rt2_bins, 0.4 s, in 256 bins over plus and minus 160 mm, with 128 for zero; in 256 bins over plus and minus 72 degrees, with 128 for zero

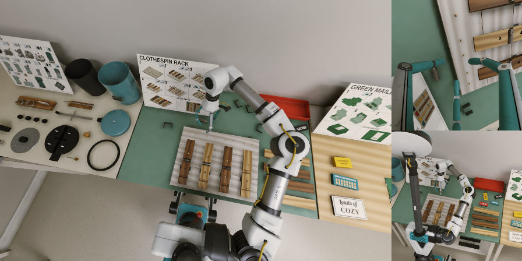R 597 7 894, -27 1 -96, -70 69 20, 62, tips 0 -37 199, 32 19 200, -32 18 199. Base. Camera 280 5 1635, 35 7 -93, 18 -98 0

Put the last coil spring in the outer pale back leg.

0 150 143 117 122 128 104 164 128 128 128 128 128 128 128 128 128 128 128 128
